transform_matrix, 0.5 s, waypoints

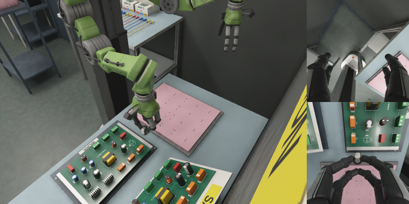R 478 -259 83, 1 0 -100, -100 -6 -1, 14, tips 18 -15 145, 18 15 146, -18 5 145, -18 -4 145. L 472 294 191, 0 0 -100, 64 -77 0, 126, tips 18 74 147, 18 -74 147, -18 -74 147, -18 74 147. Base. Camera 828 -576 682, -49 50 -71, 73 68 -3
right matrix: 0.063 -0.998 0.007 0.478 -0.998 -0.063 0.002 -0.259 -0.002 -0.007 -1.000 0.083; gripper: 0.014; thumb: 0.018 -0.015 0.145; index: 0.018 0.015 0.146; middle: -0.018 0.005 0.145; ring: -0.018 -0.004 0.145
left matrix: 0.766 0.643 0.001 0.472 0.643 -0.766 -0.002 0.294 -0.001 0.002 -1.000 0.191; gripper: 0.126; thumb: 0.018 0.074 0.147; index: 0.018 -0.074 0.147; middle: -0.018 -0.074 0.147; ring: -0.018 0.074 0.147
base: 0.000 0.000 0.000

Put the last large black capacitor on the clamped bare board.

right matrix: 0.063 -0.998 -0.001 0.450 -0.998 -0.063 -0.004 -0.303 0.004 0.002 -1.000 0.049; gripper: 0.001; thumb: 0.018 0.016 0.127; index: 0.018 -0.029 0.115; middle: -0.018 -0.036 0.112; ring: -0.018 0.037 0.110
left matrix: 0.766 0.643 0.001 0.472 0.643 -0.766 -0.002 0.294 -0.001 0.002 -1.000 0.192
